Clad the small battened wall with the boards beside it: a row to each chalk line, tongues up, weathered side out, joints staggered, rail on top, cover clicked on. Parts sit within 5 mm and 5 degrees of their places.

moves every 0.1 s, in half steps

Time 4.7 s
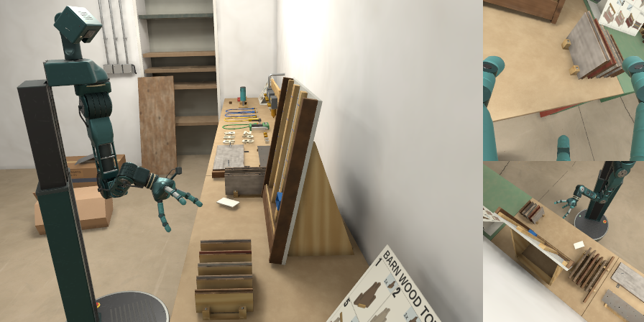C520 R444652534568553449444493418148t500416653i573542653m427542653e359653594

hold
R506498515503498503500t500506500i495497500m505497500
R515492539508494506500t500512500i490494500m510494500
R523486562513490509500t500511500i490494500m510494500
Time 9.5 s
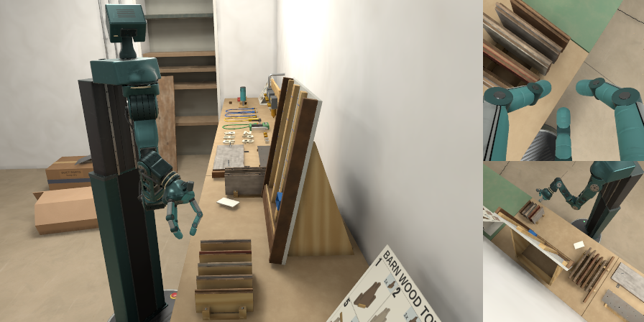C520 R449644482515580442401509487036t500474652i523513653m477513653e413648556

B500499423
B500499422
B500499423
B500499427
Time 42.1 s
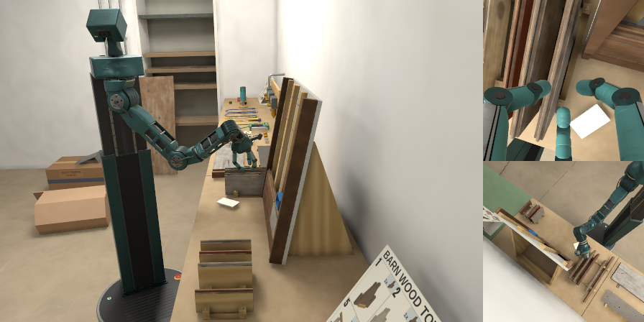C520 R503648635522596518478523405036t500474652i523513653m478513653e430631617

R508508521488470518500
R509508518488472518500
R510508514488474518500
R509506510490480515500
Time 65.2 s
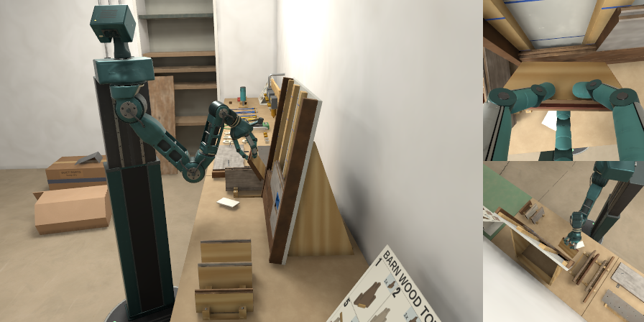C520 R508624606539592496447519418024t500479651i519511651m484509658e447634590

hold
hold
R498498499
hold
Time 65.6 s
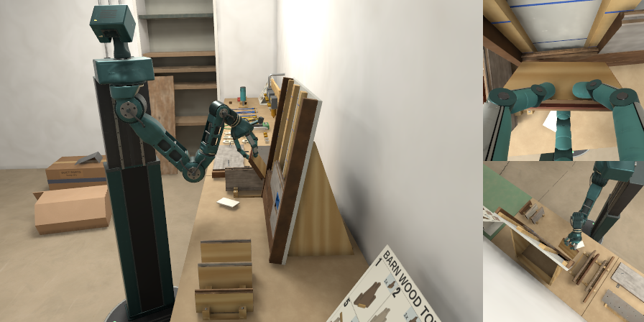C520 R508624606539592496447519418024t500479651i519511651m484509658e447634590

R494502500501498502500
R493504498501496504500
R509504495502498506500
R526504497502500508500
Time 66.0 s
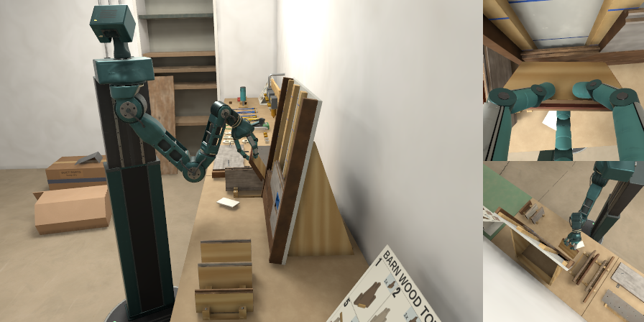C520 R509625606536593498447518417024t500479651i519511651m484509658e448634590

R532502502500502506500
R524502506499502504500
R515500508
R506500509502498499500
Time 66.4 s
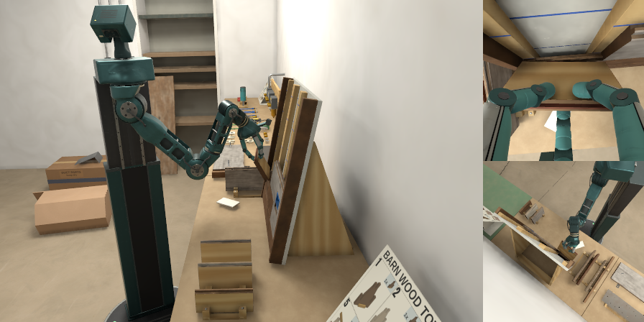C520 R514626607533594497446517417024t500479651i519511651m484509658e451631590

R505500505502494499500
R508500498502492499500
R512502492502488499500
R514504492502488499500
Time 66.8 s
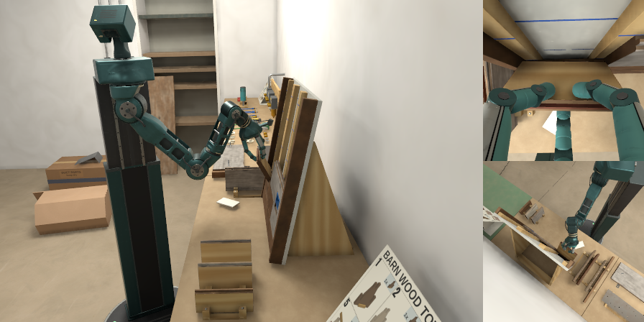C520 R516627607533594501452518414024t500479651i519511651m484509658e452630589

R509506495502492499500
R501508498
R498508499
R498506501
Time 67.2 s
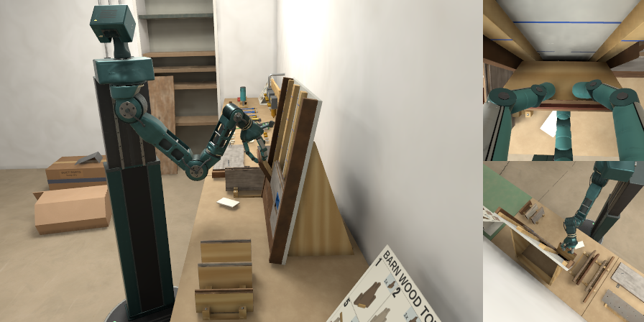C520 R517628606534594502454518413024t500479651i519511651m484509658e451631587

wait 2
R500502500
hold
Rt500498501i501501502m515491493
R502502499500500500500t500499500i500500501m505497498
R504500499499500496500i501500500m499500500
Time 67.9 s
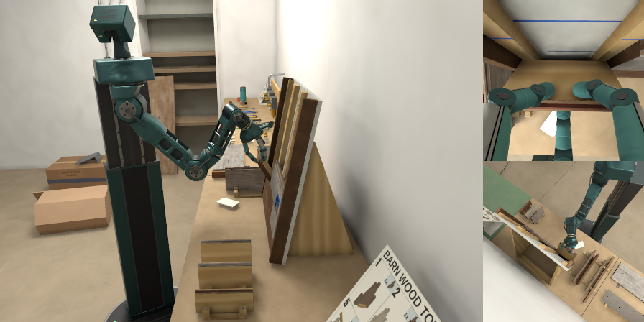C520 R516628606534594502454518413025t500478652i520511652m484509658e451631587

R506496500500500494500m499501500
R508494500502500491500t500499500i502501499m499501499
R510492499501500487500t500497500i503501500m499501499
R510488499500498485500t500494500i505503500m497502498
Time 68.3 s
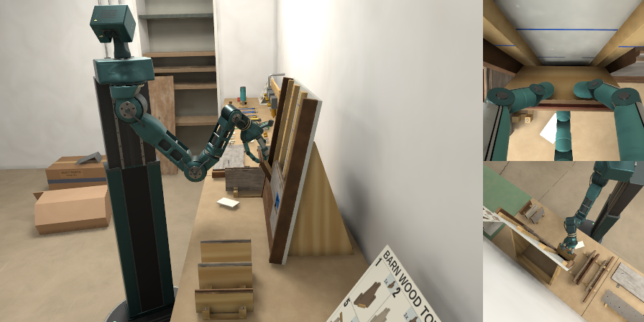C520 R518627606540592502456522413029t500477651i521512651m481511658e450632587

R515486500501498479500t500494500i505503501m497502496
R520486499501500473500t500496501i503502501m495503496
R527486499501500473500t500500501i500500501
R531486500501500473500t500502501i498499501m498501499
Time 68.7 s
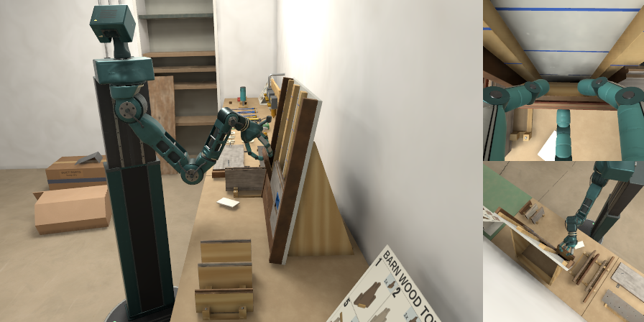C520 R523624606555583503461529413040t500472652i525514652m477514653e446635587

R534492501498500471500m500500499
R531494500499500473500
R521498501500500484500
Rm501500500
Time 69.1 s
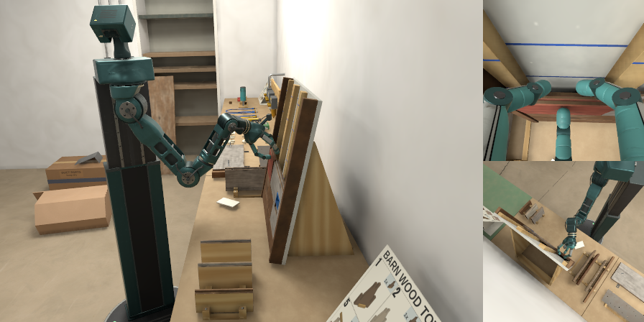C520 R530622606569572503466535413037t500474653i523513652m477513652e443638586

R500500500
hold
R494498500
R471488500
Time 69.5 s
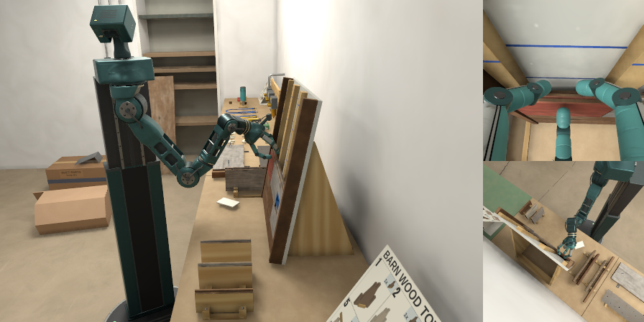C520 R530622606569572503466535413036t500474653i523513652m477513653e442638586

R448478493502502499500
R442480464506508500500
R448490429509516502500
R462502407511522503500
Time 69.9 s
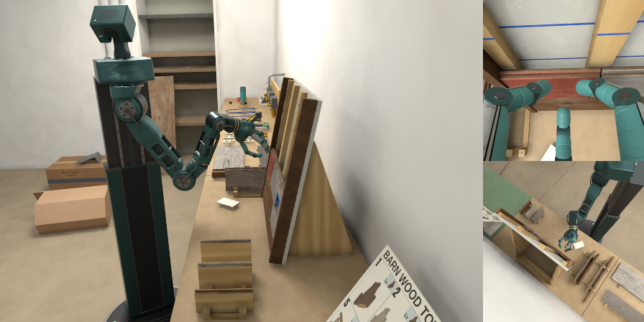C520 R518618599569572501461539416036t500474653i523513652m477513653e438641583

R478512396513524503500
R485516392513524503500
R488518394513526503500
R488518394513526503500
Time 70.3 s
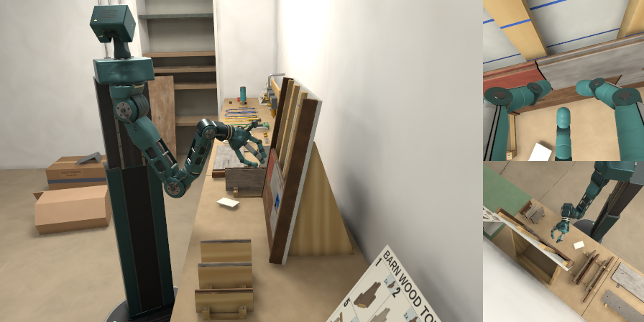C520 R514621576568573496446546429036t500474653i523513652m477513653e432643574

R488518394514526505500
R488518395514526505500
R488520395511526503500
R488522394511526503500
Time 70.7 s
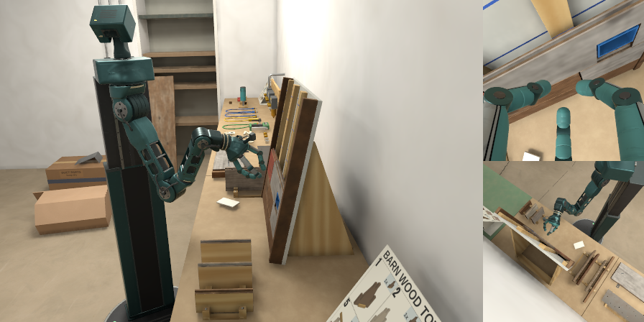C520 R511626552565576491433551446036t500474653i523513652m477513653e428644566

R486520394513526503500
R484518395513526503500
R484520395514524505500
R484522397514524505500
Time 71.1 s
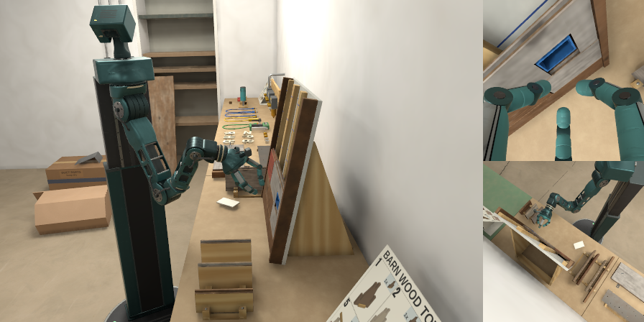C520 R508630529561579488423554465036t500474653i523513652m477513653e425643558

R482524397512526505500
R482522395512526505500
R480522396514526505500
R480522396514526505500
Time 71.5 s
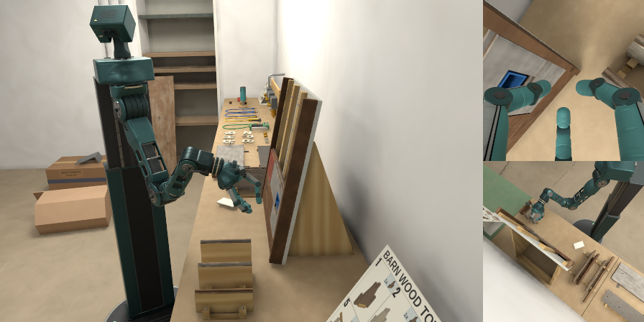C520 R503635506555582486417553486036t500474653i523513652m477513653e424640550

R478524396514524505500
R478524398514524505500
R476526399514526506500
R475530399514526506500
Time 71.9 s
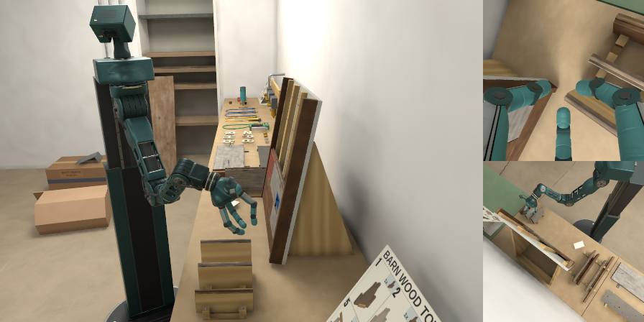C520 R498641484549586486414550508036t500474653i523513652m477513653e423635540

R473534402514526506500
R472540404514528506500
R470544407515528508500
R471548415515526508500
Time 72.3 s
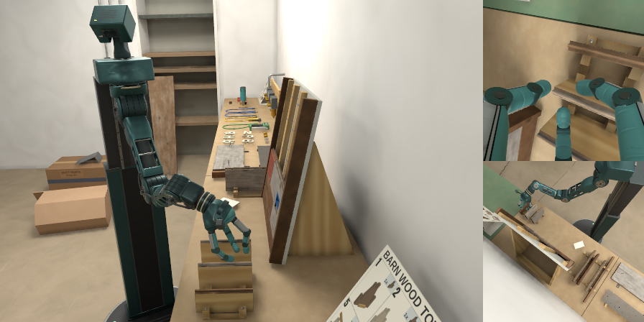C520 R492650463541590487415543531036t500474653i523513652m477513653e423628530

R471552423512526507500
R475550438510522506500
R480540456508518506500
R488522478
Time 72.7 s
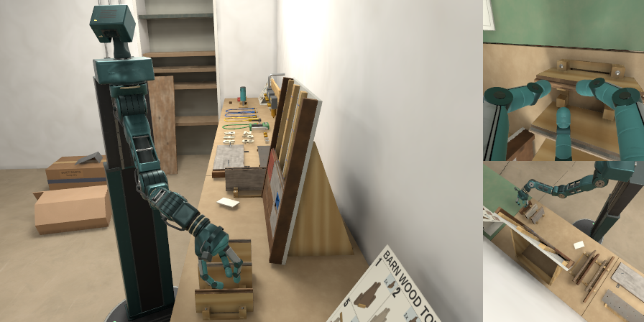C520 R486660449535593490420536548036t500474653i523513652m477513653e423620523

R496508495501504502500
hold
hold
hold
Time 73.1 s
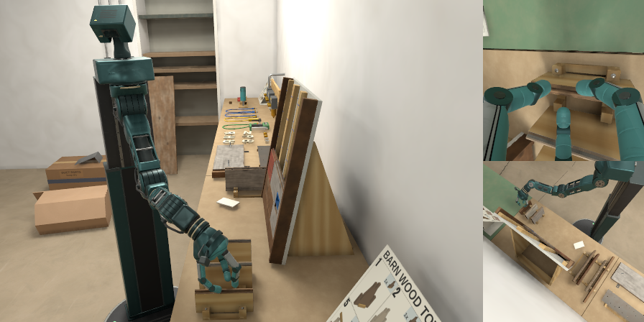C520 R486661448534593489421535550036t500474653i523513652m477513653e423620522

hold
R502516499
R502532499
R502538499
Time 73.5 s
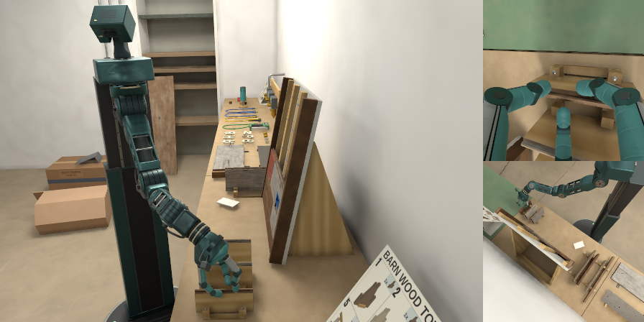C520 R486666448534593489420535550036t500474653i523513652m477513653e423620522

R500536500
R500528500
R501522502
R501514504
